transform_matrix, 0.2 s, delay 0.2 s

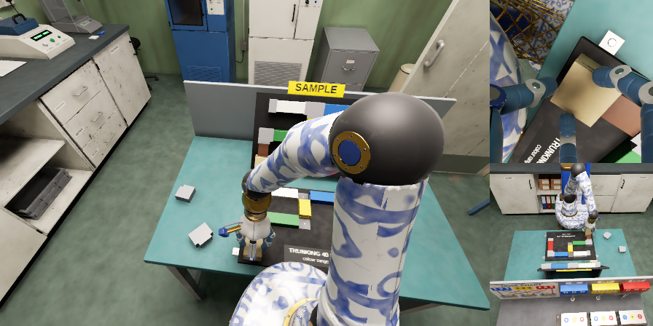R 257 165 930, -26 -1 -97, 97 -1 -26, 44, tips 0 -24 144, 31 13 146, -30 12 146. Base. Camera 17 161 1598, 65 8 -76, 12 -99 0
matrix: 0.009 0.966 -0.258 0.257 1.000 -0.012 -0.012 0.165 -0.015 -0.257 -0.966 0.930; gripper: 0.044; thumb: 0.000 -0.024 0.144; index: 0.031 0.013 0.146; middle: -0.030 0.012 0.146
base: 0.000 0.000 0.000

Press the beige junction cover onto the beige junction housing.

matrix: 0.009 0.966 -0.257 0.257 1.000 -0.013 -0.012 0.165 -0.015 -0.256 -0.966 0.914; gripper: 0.028; index: 0.019 0.011 0.143; middle: -0.018 0.010 0.143
